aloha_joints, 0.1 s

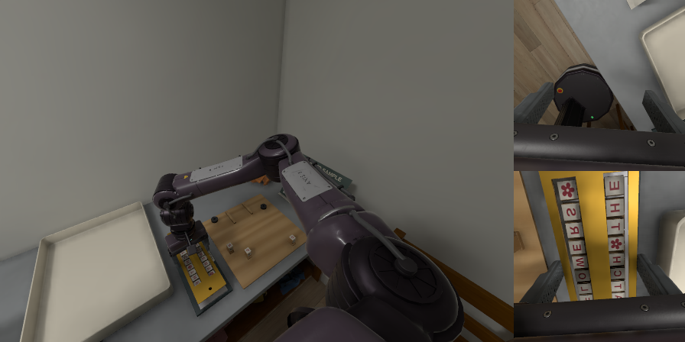R joints 91 37 -109 87 -72 1 152, 518 -201 65, 0 0 -100, 21 98 -1, 90. L joints 153 42 -146 114 -67 36 -172, 444 267 291, 0 0 -100, 67 -75 0, 110. Torso joints 742. Base. Camera 115 -66 670, 54 -61 -58, -75 -66 0
[2.669, 0.734, -2.556, 1.984, -1.175, 0.624, -2.999, 1.00, 1.583, 0.650, -1.897, 1.518, -1.255, 0.021, 2.651, 0.81, 0.742, 0.000, 0.000, 0.000]

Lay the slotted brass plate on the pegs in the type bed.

[2.670, 0.735, -2.556, 1.985, -1.176, 0.624, -2.999, 1.00, 1.582, 0.653, -1.897, 1.523, -1.254, 0.018, 2.652, 0.72, 0.742, 0.000, 0.000, 0.000]
